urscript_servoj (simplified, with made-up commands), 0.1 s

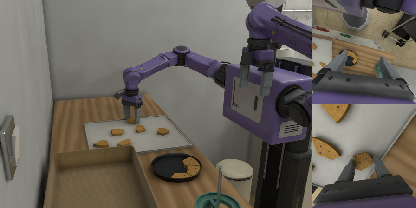R joints 127 67 44 99 75 92 -36, 498 -390 29, 0 0 -100, 56 -83 1, 55. L joints 157 61 79 125 90 141 -164, 260 199 318, 0 0 -100, 0 100 0, 94. Torso joints 686. Base. Camera 866 954 566, -33 -89 -32, -94 34 1
right: servoj([2.2224, 1.1646, 0.7680, 1.7357, 1.3006, 1.6057, -0.6263])
right: rq_move(105)
left: servoj([2.7323, 1.0582, 1.3802, 2.1731, 1.5792, 2.4545, -2.8577])
left: rq_move(0)
set_torso([0.686])
set_base([0.000, 0.000, 0.0000])

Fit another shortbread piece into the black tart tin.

right: servoj([2.2638, 1.1526, 0.7764, 1.7453, 1.3032, 1.6575, -0.6323])
right: rq_move(110)
left: servoj([2.7327, 1.0595, 1.3797, 2.1736, 1.5785, 2.4552, -2.8588])
